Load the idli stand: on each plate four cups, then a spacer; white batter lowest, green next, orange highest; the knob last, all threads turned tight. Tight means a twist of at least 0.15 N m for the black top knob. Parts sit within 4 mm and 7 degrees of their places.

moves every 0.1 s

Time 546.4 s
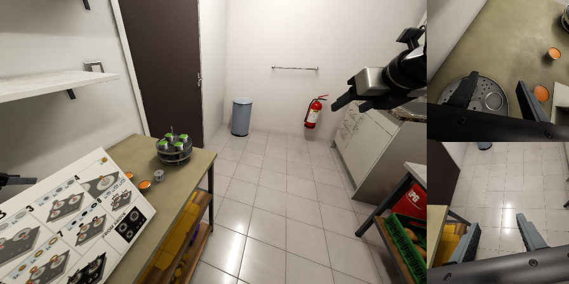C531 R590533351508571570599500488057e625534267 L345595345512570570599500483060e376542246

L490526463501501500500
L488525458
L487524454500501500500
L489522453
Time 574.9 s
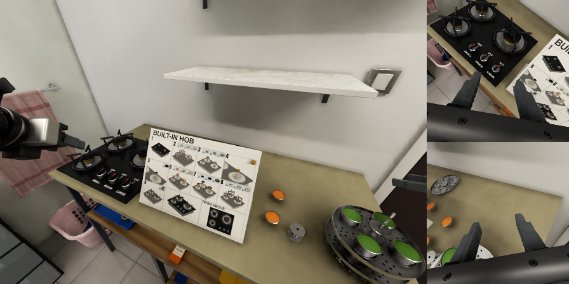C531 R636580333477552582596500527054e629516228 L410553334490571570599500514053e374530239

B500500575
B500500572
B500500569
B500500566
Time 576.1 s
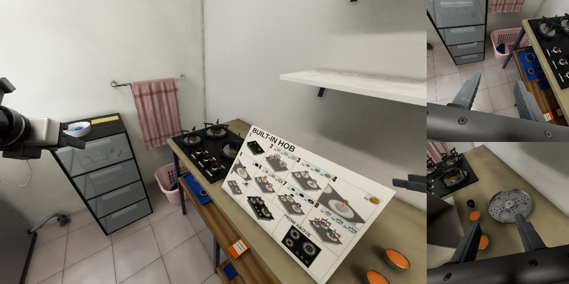C531 R637580332477551583596500527054e629516228 L410553334490571570599500514053e374530240

B500500536
B500500533
B500500529
R500500499 B500500525
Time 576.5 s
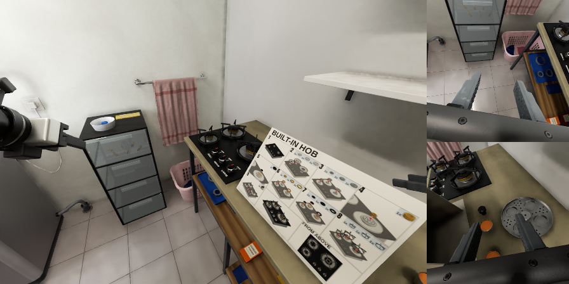C531 R637580332477551583596500527054e629516228 L410553334490571570599500514053e374530240

B500500520
B500500516
R501500499 L501500501 B500500512
B500500509
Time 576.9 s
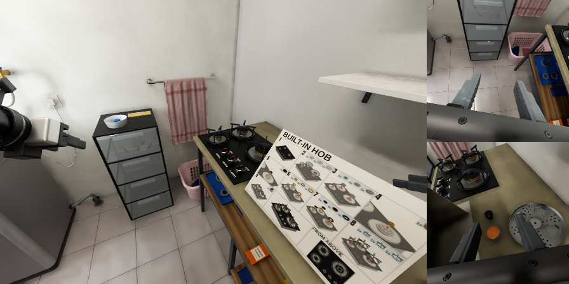C531 R637580332477551583596500527054e628516227 L411553335490571570599500514053e374530240

hold
hold
hold
hold
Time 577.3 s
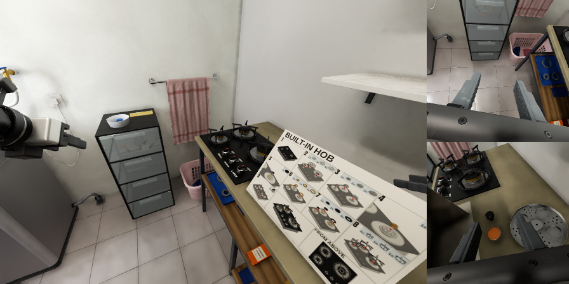C531 R637580332477551583596500527054e628516227 L411553335490571570599500514053e374530240

hold
R500502500 L500502500
R500507500e500507500 L500507500e500507500
R500513500e500513500 L500513500e500514500
R500519500e500519500 L500519500e500519500
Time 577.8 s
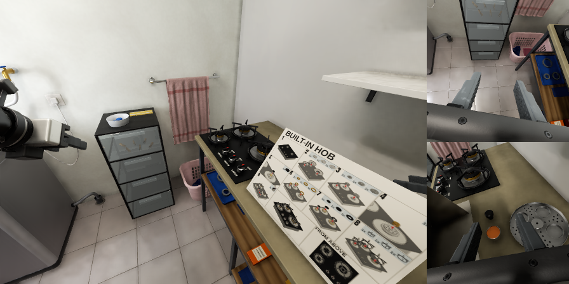C531 R637581332477551583596500527054e629517227 L411553335490571570599500514053e374530240

R500524500e500522500 L500524500e500521499
R500527500e501525501 L500528500e500524499
R500523500e500522500 L500523500e500522500
R500521500e500521500 L500521500e500521500
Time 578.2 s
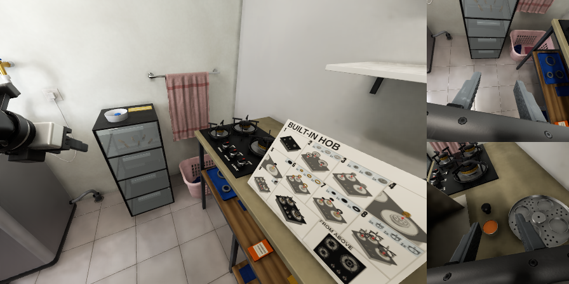C531 R637582332477551583596500527054e629517228 L411555335490571570599500514053e374530240

R500521500e500522500 L500520500e500521500
R500522500e500522500 L500522500e500522500
R500521500e500521500 L500521500e500522500
R500520500e500520500 L500520500e500521500
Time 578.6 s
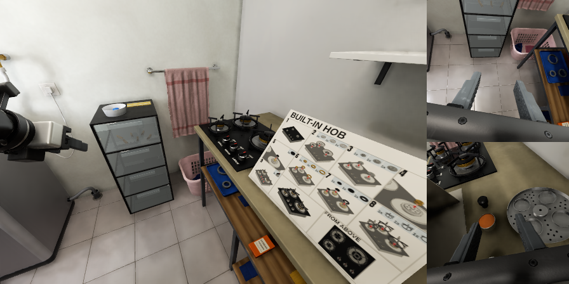C531 R637582332477551583596500527054e629517228 L411555335490571570599500514053e374530240

R500520500e500520500 L500520500e500520500
R500520500e500520500 L500519500e500520500
R500519500e500520500 L500519500e500519500
R500519500e500520500 L500520500e500519500
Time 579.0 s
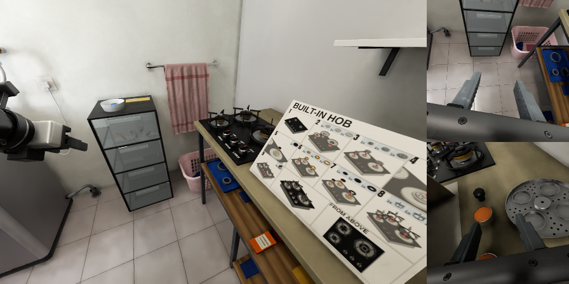C531 R637582332477551583596500527054e629517228 L411555335490571570599500514053e374530240

R500519500e500520500 L500520500e500520500
R500517500e499518499 L500517500e500520500
R500511500e499514499 L500511500e500516501
R500505500 L500505500
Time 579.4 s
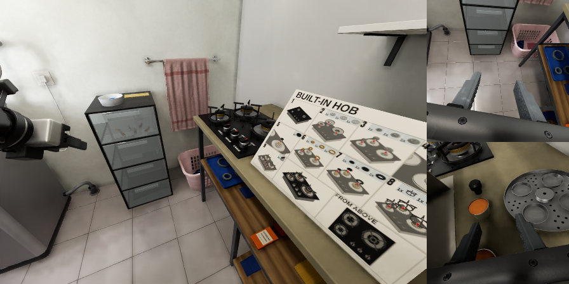C531 R637580332477551583596500527054e628516227 L411553335490571570599500514053e374530240

hold
hold
L500501500
hold
R500501501
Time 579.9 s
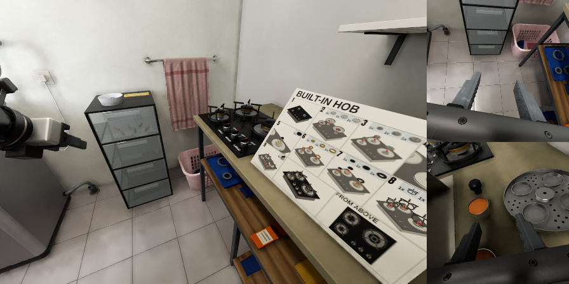C531 R637580332477551583596500527054e628516227 L411553335490571570599500514053e374530240

R503502507499499499500
R508502515497498499500
R514503525494497498500
R519504532493497498500
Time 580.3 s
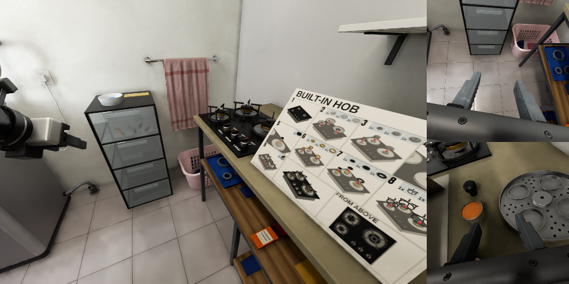C531 R640581338475555580595500530054e629517235 L411553335490571570599500514053e374530240

R522505534493497497500
R524504533492497497500
R524504530493497497500
R525505526494499497500
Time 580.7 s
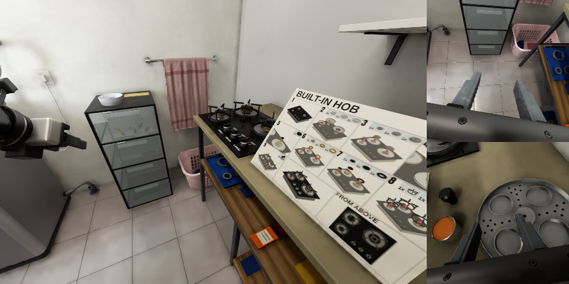C531 R650583352473565571594500535054e630531251 L411553335490571570599500514053e374530240

R524504523494500497500
R518504518495500498500
R510503514496499498500
R505500508
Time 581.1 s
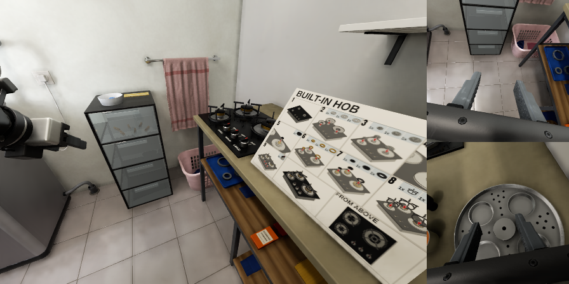C531 R657585360474571566593501536054e623544269 L411553335490571570599500514053e374530240

hold
hold
L500500500
hold
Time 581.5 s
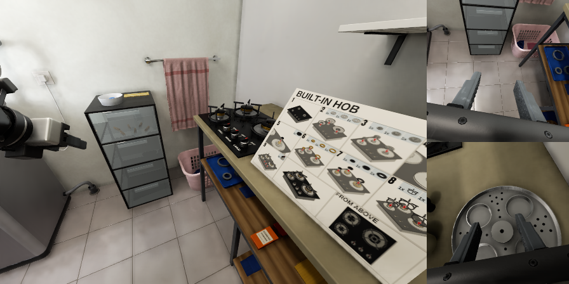C531 R657585360475571566593500536054e622544271 L411553335490571570599500514053e374530240

R501500500
hold
hold
R500493500500501500500
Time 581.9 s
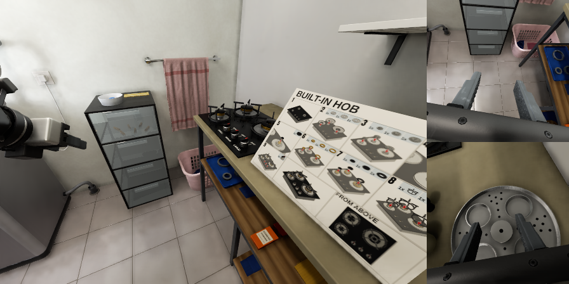C531 R657584360475571566593500536054e622544271 L411553335490571570599500514053e374530240

R501486500500503500500
R502480499500504500500
R503478499500504500500
R502480500
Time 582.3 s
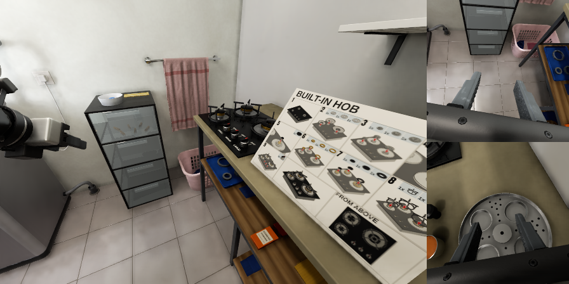C531 R658576360479571567595500531054e624541268 L411553335490571570599500514053e374530240

R501485500500501500500
R500492500500501500500
hold
hold
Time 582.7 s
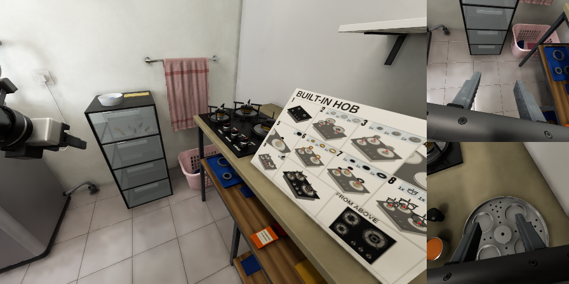C531 R658573360479571567595500530054e625540267 L411553335490571570599500514053e374530240

hold
R500501500 L500501500
R500505500e500505501 L500505500e500506500
R500513500e500512501 L500513500e500514499
R500521500e500517500 L500521500e500518499
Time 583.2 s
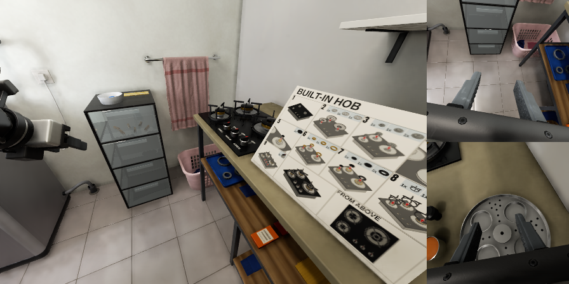C531 R658574360479571567595500530054e625540267 L411554335490571570599500514053e374530240

R500521500e501517499 L500521500e500518499
R500520500e500519500 L500520500e501519499
R500515500e500518501 L500515500e501518500
Re500512501 L500507500e500511501
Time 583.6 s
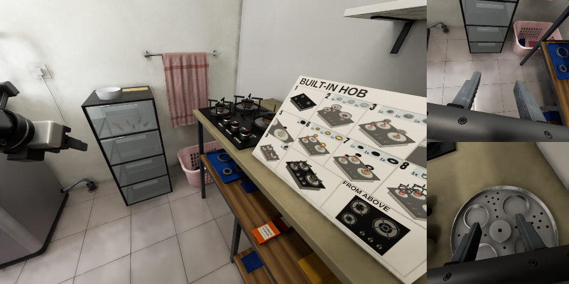C531 R658574360479571567595500530054e625540267 L411554335490571570599500514053e374530240

R501501500
hold
hold
hold
R499500500500498500500 L500501500
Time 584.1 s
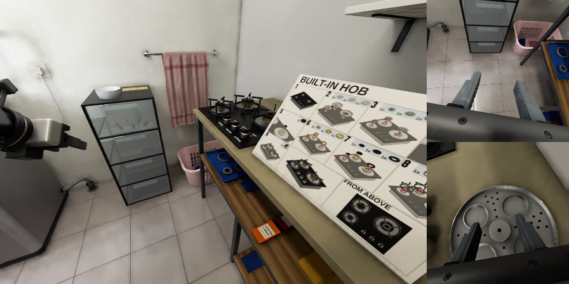C531 R659573360479571567595500530054e625540268 L411554335490571570599500514053e374530240

R498500501500496500500
R498500501500496500500
R498500501500496500500
R499500500
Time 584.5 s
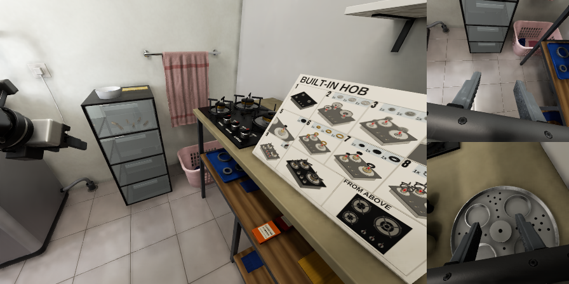C531 R658573360475571566594500535054e623540271 L411554335490571570599500514053e374530240

hold
hold
hold
R500508500
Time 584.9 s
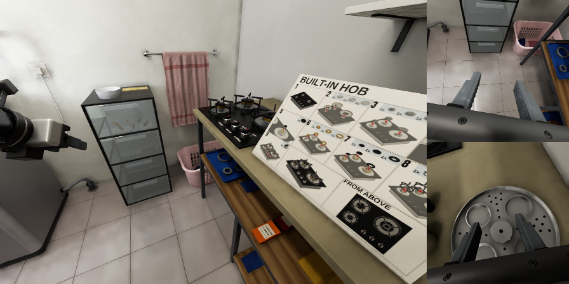C531 R658573361475571566593500536054e623540271 L411554335490571570599500514053e374530240

R500515500
R500518500
R501515500
R501509500
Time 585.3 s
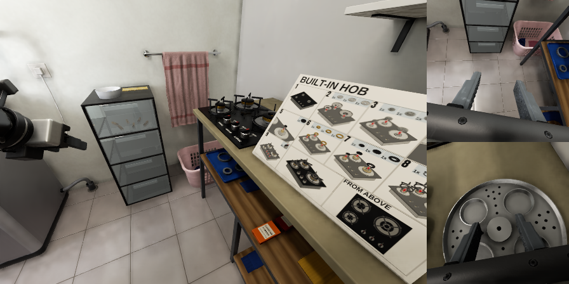C531 R658580360475571566593500536054e623543271 L411554335490571570599500514053e374530240

hold
hold
hold
R499500500500500500460
R499500500500500500460
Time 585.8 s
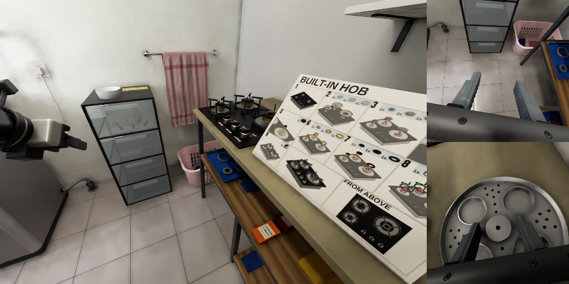C531 R658581361475571566593500536049e623543271 L411554335490571570599500514053e374530240

R500500500500500500460
R501500500500500500490
R501496500500500500490
R500488499500500500490
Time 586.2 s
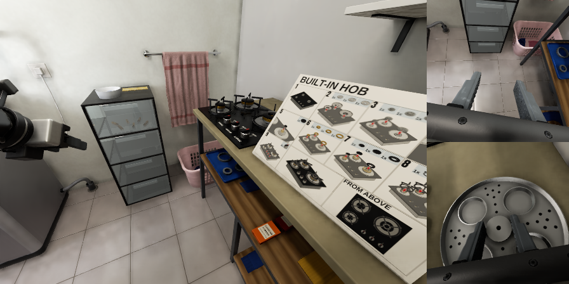C531 R658580361475571566593500536039e622543272 L411554335490571570599500514053e374530240

R502482494500501500500
R507484486500502500500
R512488475501503501500
R515489464501504501500
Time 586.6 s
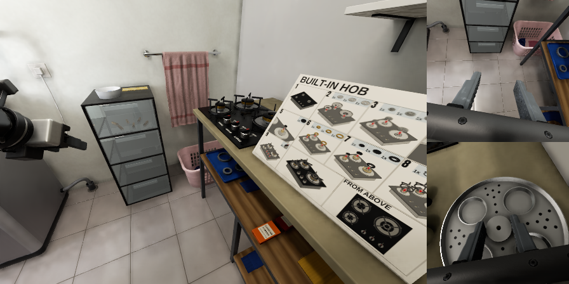C531 R661574355477571567594500533039e626540264 L411554335490571570599500514053e374530240

R516488455500505500500e516465449
R516488451500504500500e508457451
R516489448500503500500
R517489446500503500500
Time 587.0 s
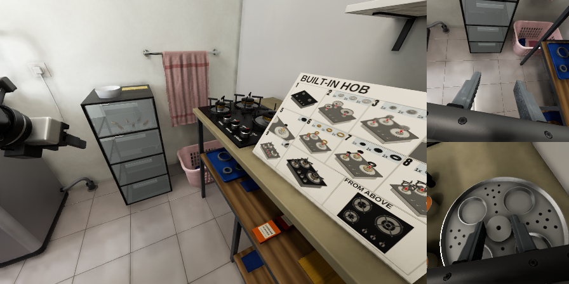C531 R668569335481571568596500527039e630523243 L411553335490571570599500514053e374530240

R515491446500503501500
R514491447500503501500
R513492447500502500500
R513492446500502500500
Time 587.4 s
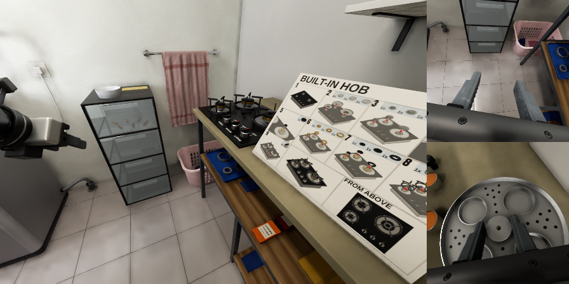C531 R674565312484571569597500523039e628514228 L411553335490571570599500514053e374530240

R512492446500502500500
R512491446499503500500
R512491447
R512491446500502500500
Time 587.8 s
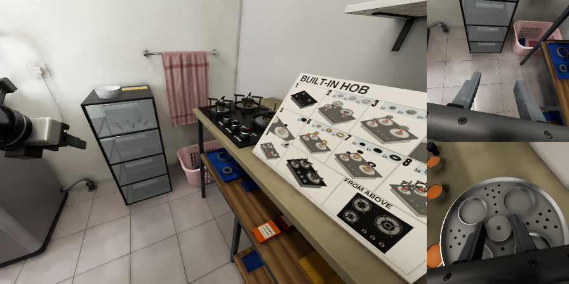C531 R679562289486571569598500519039e624511216 L411553335490571570599500514053e374530240

R512492446500502500500
R512492446500503500500
R511492450500503500500
R510493454
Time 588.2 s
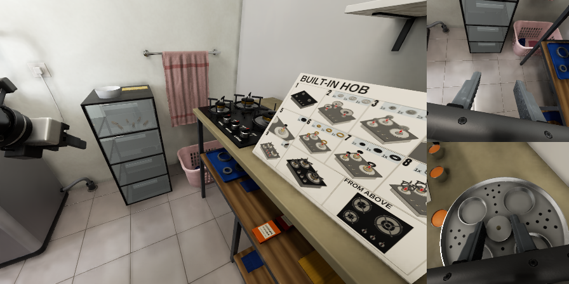C531 R684558266489571570599500516039e621512208 L411553335490571570599500514053e374530240

R508494463499502500500
R506496475
R503497485
R501499494
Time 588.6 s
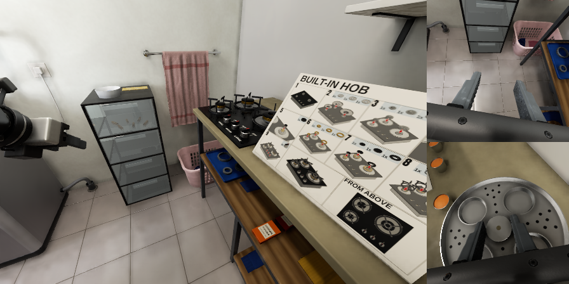C531 R687557254490571570599500514039e621513206 L411553335490571570599500514053e374530240

hold
hold
hold
R500497501e500496500 L500497500e500495500
R500492500e500491500 L500492500e500490500
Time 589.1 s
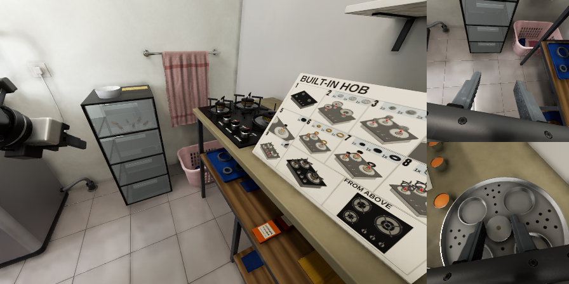C531 R687557254490571570599500514039e621513206 L411553335490571570599500514053e374530240

R500486500e500486500 L500486500e500485500
R500481500e500482500 L500482500e500481500
R500476500e500477500 L499477500e500477500
R500472500e499475500 L500473500e500476501
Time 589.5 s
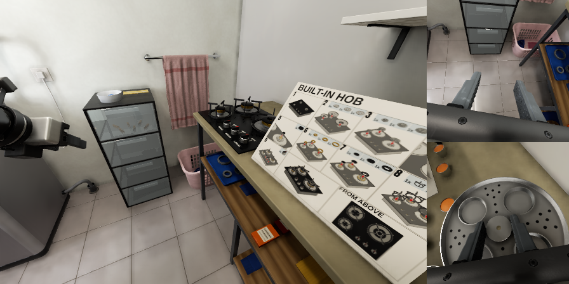C531 R687557254490571570599500514039e621513206 L411553335490571570599500514053e374530240

R500471500e499475500 L500473500e500476501
R500474499e499476500 L500475500e500476500
R500477499e500477500 L500477500e500477500
R500476500e500477500 L500476500e500477500
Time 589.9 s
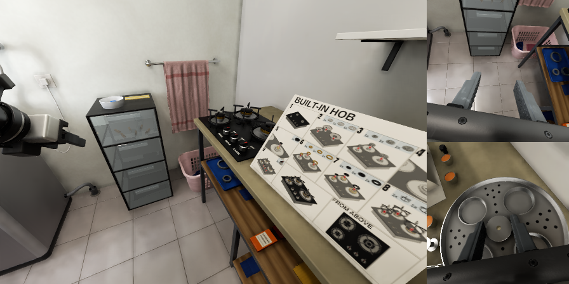C531 R687555254490571570599500514039e621512206 L411551335490571570599500514053e374529240

R500476500e500477500 L500477500e500477500
R500477500e500477500 L499478500e500477500
R500477500e499476500 L500477500e500477500
R499477500e499477500 L500477500e500477500
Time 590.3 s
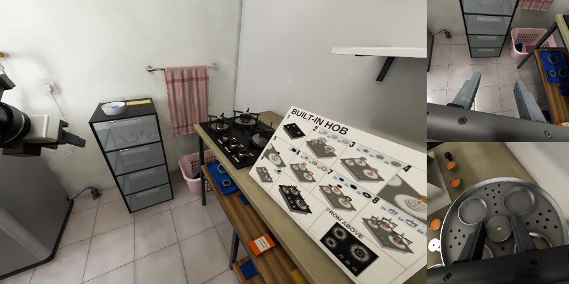C531 R687555254490571570599500514039e621512206 L411551335490571570599500514053e374530240

R499480500e499480500 L500480500e500479500
R500482500501500500500e500483499 L499483500e500482500
R500480500e500480499 L500481500e500481500
R500478500e500478500 L500478500e500478500
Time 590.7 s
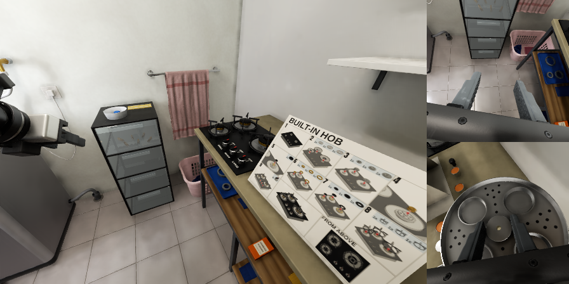C531 R687555254490571570599500514039e621512206 L411551335490571570599500514053e374529240

R500478500e500478500 L500478500e500478500
R500478500e500478500 L500479500e500478500
R500480500e500479500 L500482500e500478499
R500484500e500481499 L500485500e500480498
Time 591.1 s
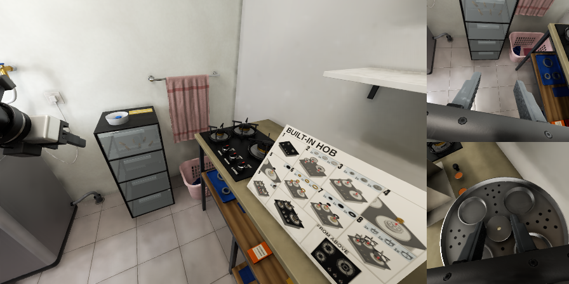C531 R687556254490571570599500514039e621512206 L411552335490571570599500514053e374529240

R500490500 L500490500e500488500
hold
hold
hold
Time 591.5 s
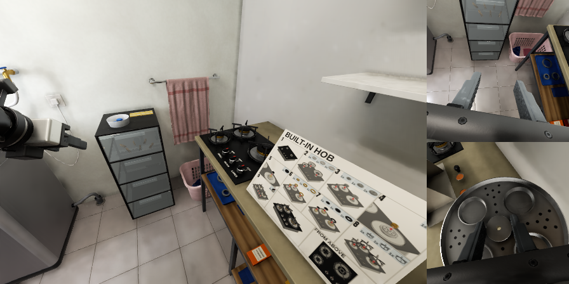C531 R687557254490571570599500514039e621513206 L411553335490571570599500514053e374530240

hold
hold
B497500496
B490500484
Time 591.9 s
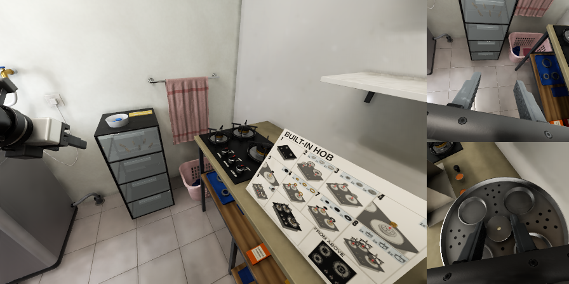C531 R687557254490571570599500514039e621513206 L411553335490571570599500514053e374530240

B480501468
R501499496 L501499498 B470501453
L501499498 B462502442
R500499497 L501499499 B457502434
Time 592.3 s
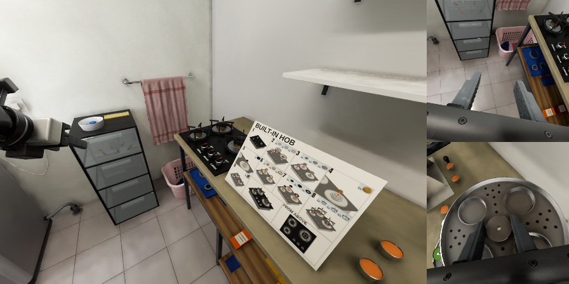C531 R687557253490571570599500514039e621513211 L411553335490571570599500514053e373530239

R499499498500501500500 B455503429
B455503428
B457503432
B461502439
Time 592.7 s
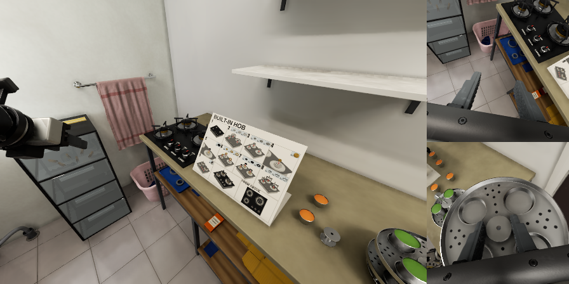C531 R687557253491571570599500513039e620513210 L411553335490571570599500514053e373530240

B468502450
R500499502 B477501463
R499499503 B487501478
L498501501 B496500489
